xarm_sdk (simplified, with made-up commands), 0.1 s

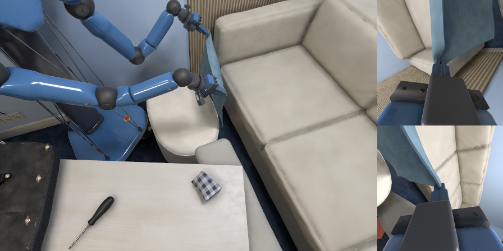R 717 267 760, 66 46 -59, 49 33 81, 3. L 459 636 761, 61 41 -68, -73 -3 -68, 3. Camera 873 -328 1497, -26 43 -86, 89 45 -4
right.set_servo_cartesian([717.3, 266.9, 760.0, 126.0, -0.5, 124.7])
right.set_gripper_position(26)
left.set_servo_cartesian([458.9, 635.8, 761.2, -135.0, 16.6, -71.7])
left.set_gripper_position(23)

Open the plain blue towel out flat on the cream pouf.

right.set_servo_cartesian([720.3, 269.4, 762.7, 124.9, 0.1, 125.1])
right.set_gripper_position(0)
left.set_servo_cartesian([458.5, 644.4, 764.4, -134.2, 18.3, -72.5])
left.set_gripper_position(2)
